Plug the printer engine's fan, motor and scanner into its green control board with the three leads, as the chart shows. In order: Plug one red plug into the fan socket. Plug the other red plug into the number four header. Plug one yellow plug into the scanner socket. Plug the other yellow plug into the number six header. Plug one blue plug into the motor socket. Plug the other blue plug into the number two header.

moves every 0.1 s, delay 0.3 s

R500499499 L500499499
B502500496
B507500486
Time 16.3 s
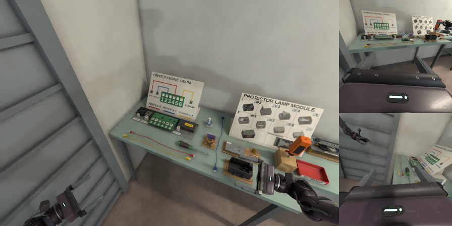C542 R578647326408507539535469589110e632574251 L423664313567509573574503432110e384589217 E494542

B514499473
B520498460
B526497449
B530497440
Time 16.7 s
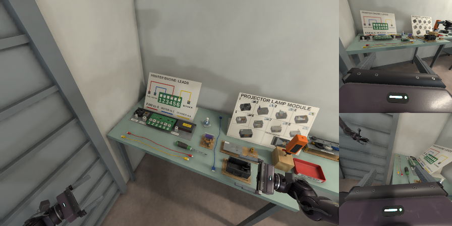C542 R578647327408507539535469589110e632574253 L423664314567509573574503432110e385589219 E494542

B534496432
B536495428
B537495426
B536496427
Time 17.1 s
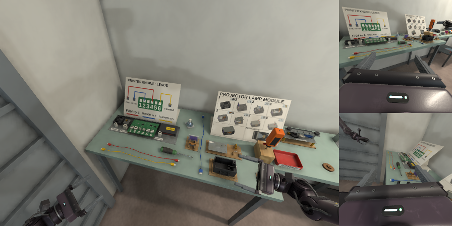C542 R578647326408507539535469589110e632574251 L423664314567509573574503432110e385589218 E494542

B534496431
B531496437
B527497445
B523498455
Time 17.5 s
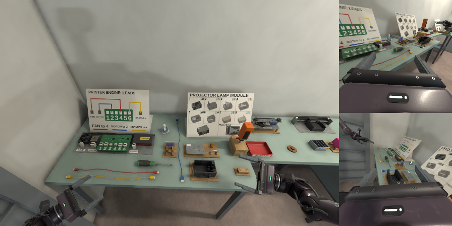C542 R578647326408507539535469589110e632574251 L423664313567509573573503432110e384589217 E494542

B517499467
B509499480
hold
hold
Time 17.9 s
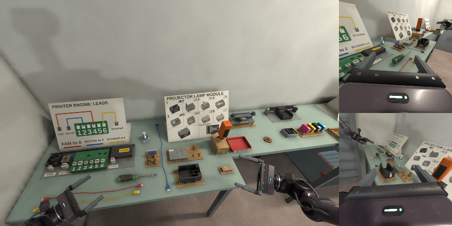C542 R578647325408507539535470589110e632574250 L423664313567509573573503432110e384589216 E494542

hold
hold
hold
hold
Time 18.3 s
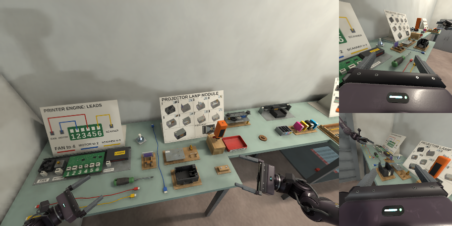C542 R578647326408507539535469589110e632574252 L423663313567509573573503432110e384589218 E494542

hold
hold
hold
hold
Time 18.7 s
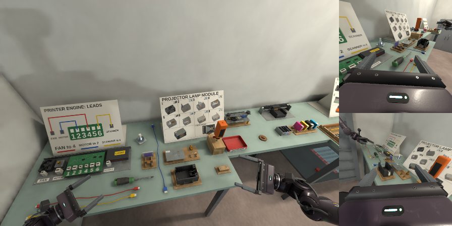C542 R578647326408507539535469589110e632574251 L423664313567509573573503432110e384589217 E494542

E504501
E523505
E554512
E587520
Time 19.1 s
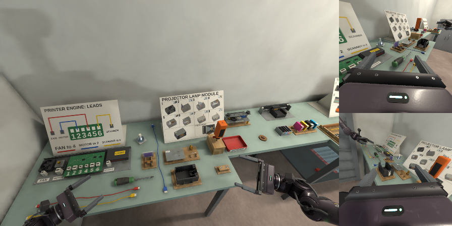C542 R578647326408507539535469589110e632574251 L423664314568509573573503432110e384589218 E494542

E613525
E624528
E617526
E594521
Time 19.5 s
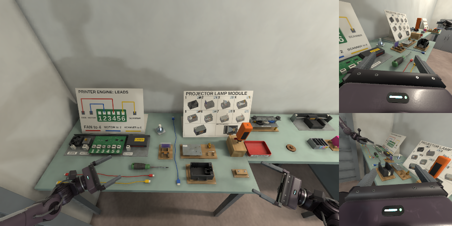C546 R604646300424507565560469573110e632573212 L453662336587509549549503413110e386587257 E512546

E560513
hold
hold
hold
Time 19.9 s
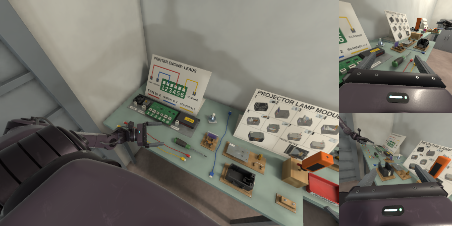C552 R624644252460507591586469541110e612571161 L503660350599509507507503400110e409586307 E537552

hold
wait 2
L498500501501500502460
L495501502501501504460
L492501505502502508460
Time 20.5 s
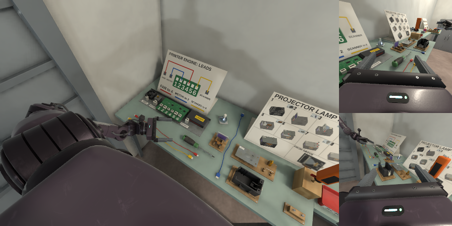C552 R625644248463507593588469537110e609571157 L507660350600509503503503400110e412585311 E540552

L489502507504502511500
L486503509505502514460
L484504510505503517460
L482504511505503518460
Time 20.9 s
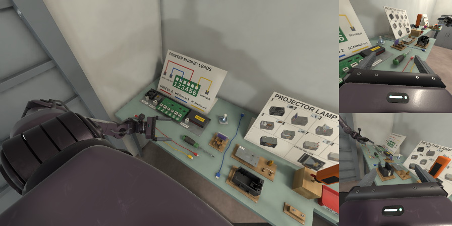C552 R625644248463507593588469537110e609571157 L505661352598518502501506400096e411579314 E540552

L482503511505503517461
L482503511505504517500
L482503512505504518500
L482503512505503518500
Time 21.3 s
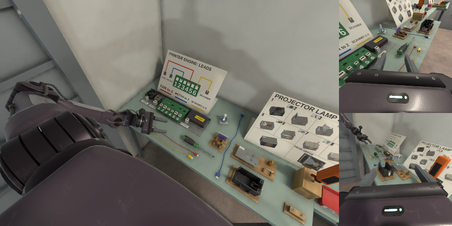C552 R625644248463507593588469537110e609571157 L498663356591542500495513401038e409567319 E540552

L482503511505503517500
L481503512505503517500
L481502512505503518500
L481501512506504518500
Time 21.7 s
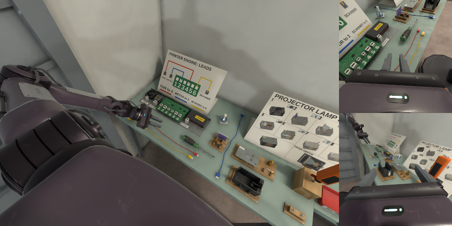C552 R625644248463507593588469537110e609571157 L490665362577564500486517403021e409558321 E540552

L481501512506504518500
L481502512505503518500
L481502512505503517500
L480501513505503517500
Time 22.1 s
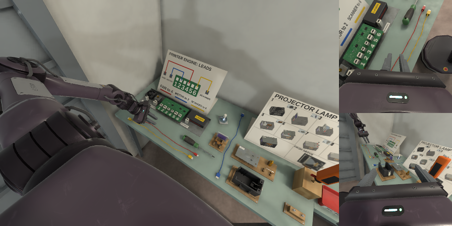C552 R625644248463507593588469537110e609571157 L482666367557582502475520405021e409555322 E540552

L480501513505503518500
L481501512505503518500
L480500512506503518500
L480500513506503517500
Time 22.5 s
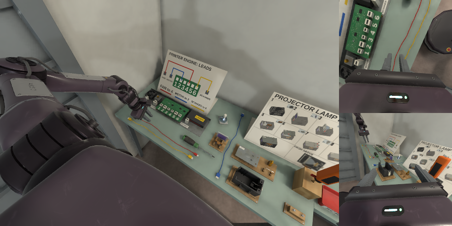C552 R625644248463507593588469537110e609571157 L474667373534594507466519408021e410558322 E540552

L480500513505503517500
L480499513505503518500
L481499513505503518500
L481500512505503518500
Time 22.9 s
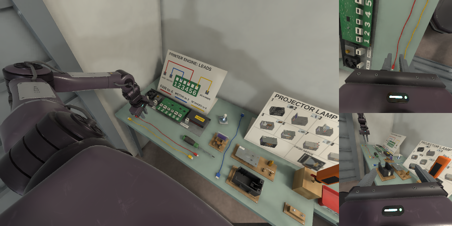C552 R625644248463507593588469537110e609571157 L465667379508599513457516411021e413563324 E540552

L481500512506503518500
L483502511506503517500
L486505509505503517500
L489509505505503516500
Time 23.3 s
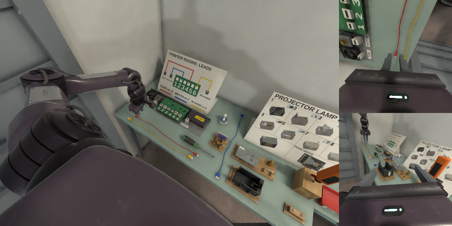C552 R625644247463507593588469537110e609571157 L457667385482596521449509414021e418569327 E540552

L494510503504502513500
L496508501503501509500
L498505500502501506500
L498503499
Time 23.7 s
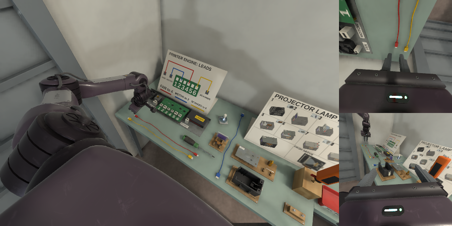C552 R625644247463507593588469537110e609571157 L451670388461588529444502417021e425576329 E540552

hold
hold
hold
hold
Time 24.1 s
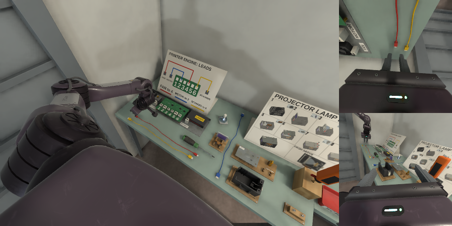C552 R625644247463507593588469537110e609571157 L450672389455584531443499418021e427578329 E540552

hold
hold
L499499498
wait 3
L498505500
L497511501e505500503
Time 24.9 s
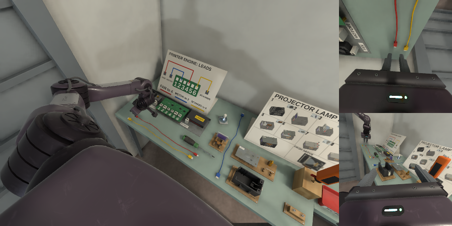C552 R625644247463507593588469537110e609571157 L450672388455584531443500418021e426578329 E540552

L497519502501500500500e509498507
L497523504e513498509
L496522503e513500507
L497518502e512501505
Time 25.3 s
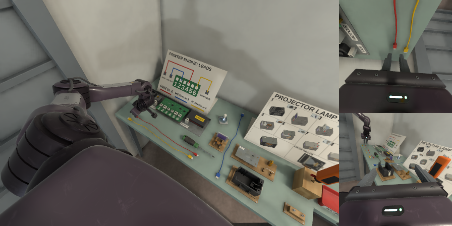C552 R625644248463507593588469537110e609571157 L449677389455584531443500418021e428578330 E540552

L499512500e508502503
L500506499e505502502
hold
hold
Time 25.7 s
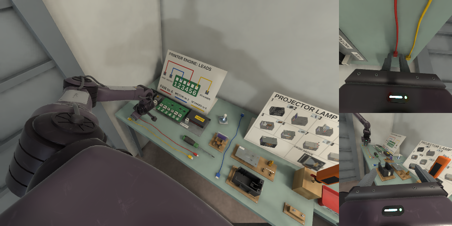C552 R625644247463507593588469537110e609571157 L448685390455583531443500418021e433578332 E540552

hold
L499499500500500500479
hold
hold
L500500499
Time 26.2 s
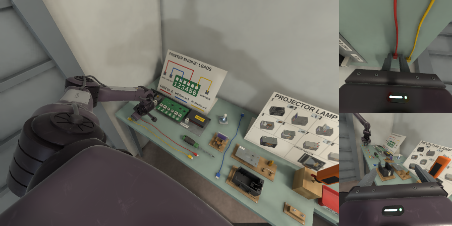C552 R625644247463507593588469537110e609571157 L448686390455583531443500418021e433578333 E540552

hold
hold
hold
hold
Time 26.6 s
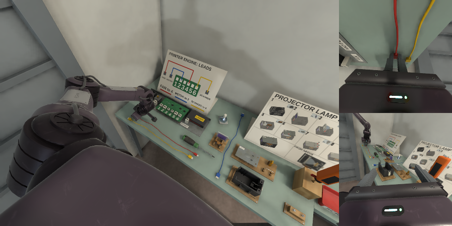C552 R625644247463507593588469537110e609571157 L448686390455583531443500418011e433578333 E540552

L500495499500499497500
L500490499501497495500
L500482500502494491500
L500476500502491488500
L500472500502490486500
L499472501502489485500
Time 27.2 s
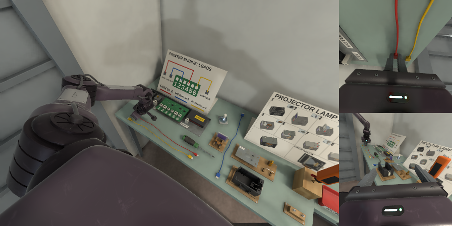C552 R625644247463507593588469537110e609571157 L449683390458585531446504416011e429575332 E540552

L498473503502489485500
L498474504502489485500
L498474505503489484500
L498473505503489484500
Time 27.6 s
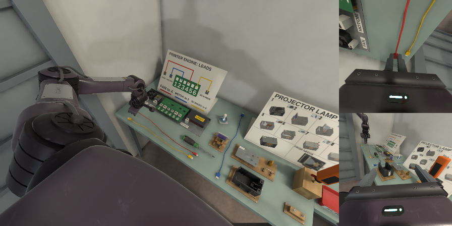C552 R625644247463507593588469537110e609571157 L449671391473592529462517409011e419565329 E540552

L498473505502489484500
L498473505502490485500
L498473505503490485500
L498474505503489484500
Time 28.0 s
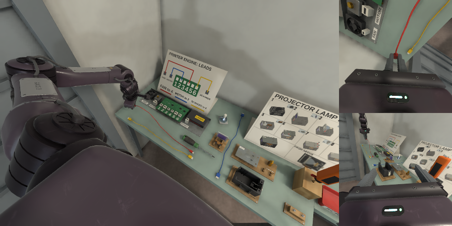C552 R625644247463507593588469537110e609571157 L448660393490595530483528405011e411554324 E540552

L498477506502489484500
L500482508502489485500
L504493512503489485500
L508503516503489484500
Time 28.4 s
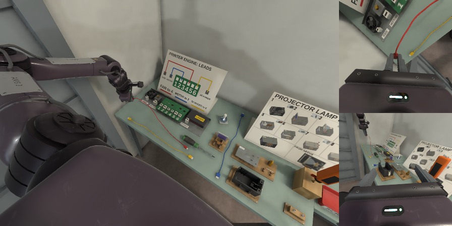C552 R625644248463507593588469537110e609571157 L448648396507594533506533406011e406545318 E540552

L511511518503489484500
L512515519503489485500
L511517519503489485500
L511517519503489485500
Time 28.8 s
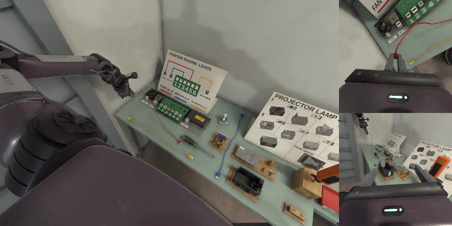C552 R625644248463507593588469537110e609571157 L450647402522589539530532410011e406545318 E540552

L511516519503489485500
L512516520503489485500
L512516520504489485500
L511516520504489485500
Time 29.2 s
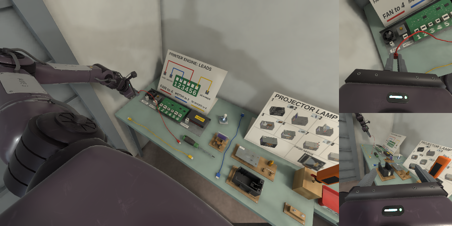C552 R625644248463507593588469537110e609571157 L455654411535581547551526418011e409553322 E540552

L510516519503489485500
L509516518503489485500
L506515516503489485500
L502513513503490486500
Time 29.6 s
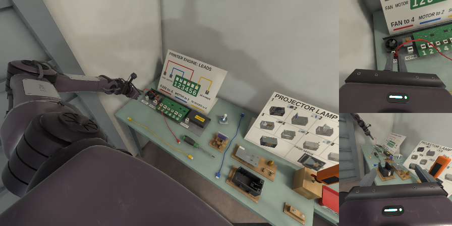C552 R625644247463507593588469537110e609571157 L460662420544569557568516429011e415564325 E540552

L499509508502493490500
L499506503501495494500
L499502501
hold
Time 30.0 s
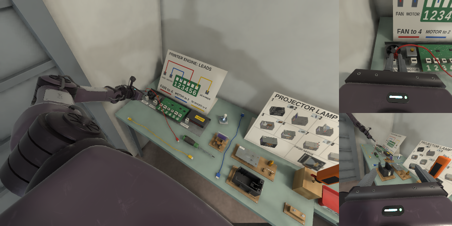C552 R625644247463507593588469537110e609571157 L462668427548557567580502440011e421576326 E540552

hold
hold
hold
L499501499
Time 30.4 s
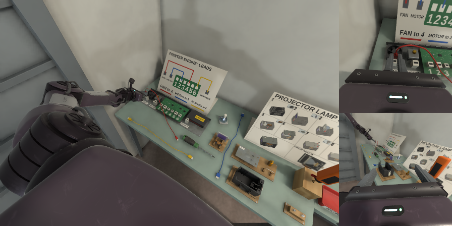C552 R625644247463507593588469537110e609571157 L462669428548555568582500443011e422577326 E540552

L500504499501500500500
L500508499
L500510499
L500510499
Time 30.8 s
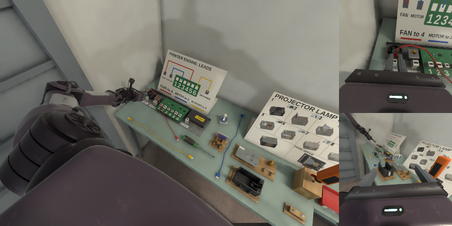C552 R625644247463507593588469537110e609571157 L462670428548555569582500443011e422578326 E540552

L500508499
L499507499
L500507499
L500511499
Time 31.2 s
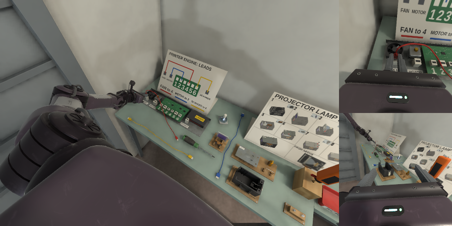C552 R625644247463507593588469537110e609571157 L462675428548555569582500443011e425583326 E540552

L499513499
L499513499
L499513499
hold
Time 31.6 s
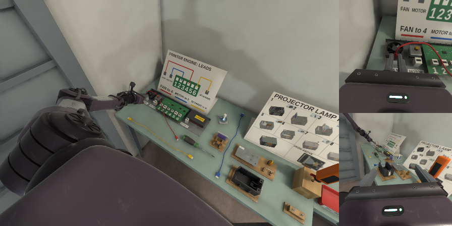C552 R625644248463507593588469537110e609571158 L462676429548553570582501443011e427585327 E540552

L499510499498500501500
hold
hold
L499505499
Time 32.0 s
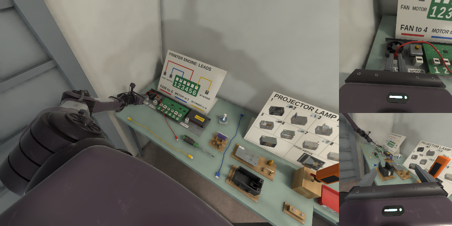C552 R625644248463507593588469537110e609571158 L462677429548553570582501443011e428587327 E540552

L499501499498500501510
L499500499498501501507
hold
hold
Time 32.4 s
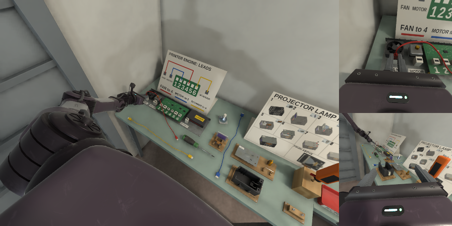C552 R625644248463507593588469537110e609571158 L462677429548553570582500443011e427585326 E540552

hold
hold
L500498499
hold
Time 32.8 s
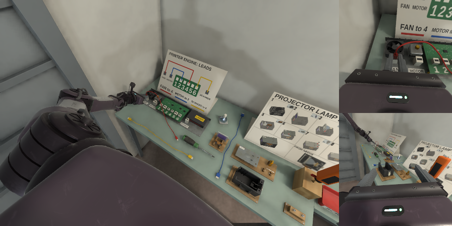C552 R625644248463507593588469537110e609571157 L462677428549555568582500442018e427585326 E540552

hold
hold
hold
hold
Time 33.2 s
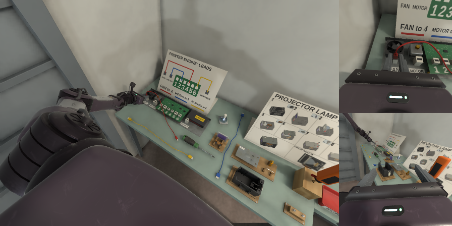C552 R625644247463507593588469537110e609571157 L462677428548555568582500442018e427584326 E540552

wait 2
L499497496500498500500
L497493492500495500503
L494487485499493500500
L493482479496491500500
L496479474491491500500
L502478471487491501500
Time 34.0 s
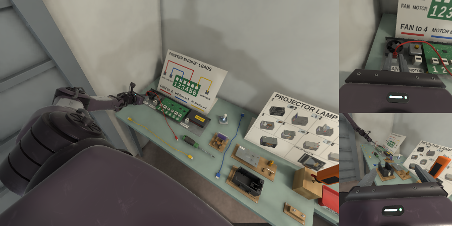C552 R625644247463507593588469537110e609571156 L462675425545555570584500446018e421579324 E540552

L508483471485492501500
L514490472484492501500
L518497473483492501500
L521502473482492501500
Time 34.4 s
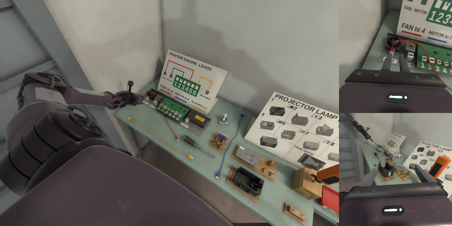C552 R625644248463507593588469537110e609571157 L461666414535565567591494459021e412563323 E540552

L522504473482493500500
L522504473483493500500
L522503473483492501500
L523502473483492501500
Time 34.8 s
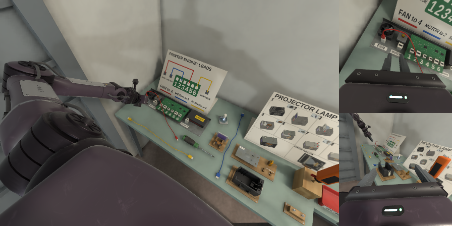C552 R625644248463507593588469537110e609571157 L470666403527581552595486473021e412560324 E540552

L522503473483492501500
L522503473483492501500e518513511
L523502473483492501500
L523502473483492501500
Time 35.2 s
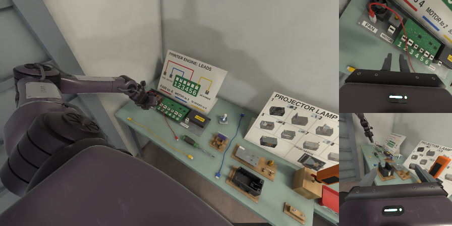C552 R625644248463507593588469537110e609571157 L479667391521592533598482489021e416565327 E540552

L522503471482492501500
L522502472483492500500
L523501472483493500500
L522501472483493501500
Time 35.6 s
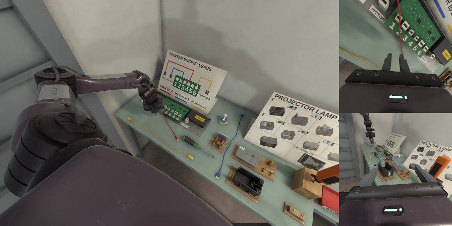C552 R625644247463507593588469537110e609571157 L490669379518598511598482506021e425571331 E540552

L523500473483492501500
L523501473483492501500
L523501473483492501500e528508507
L521501473483492501500e527502508
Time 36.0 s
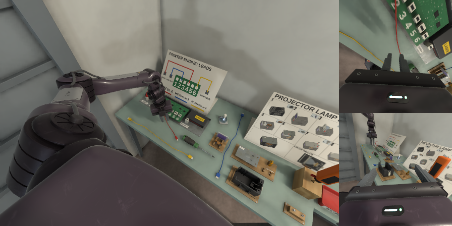C552 R625644247463507593588469537110e609571157 L500670367517598487597486522021e435577334 E540552

L517503478484493500500e526501507
L513506483486494500500e526503505
L507507490490495500500e521503504
L503506495494497500500e515502502
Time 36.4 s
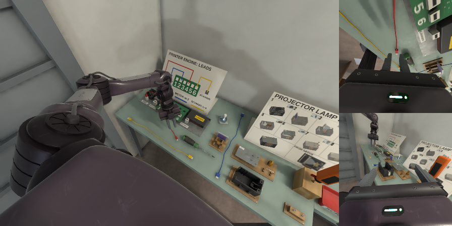C552 R625644247463507593588469537110e609571157 L510670356519592465593494536021e445579337 E540552

L500503498497499500500
hold
hold
hold
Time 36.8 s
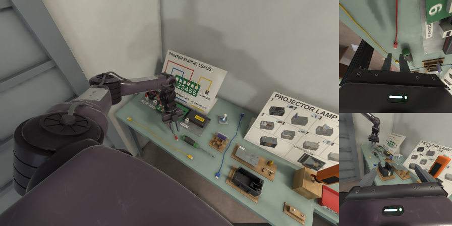C552 R625644247463507593588469537110e609571157 L513673353522586454591500542021e452580338 E540552

hold
hold
L498501500
hold
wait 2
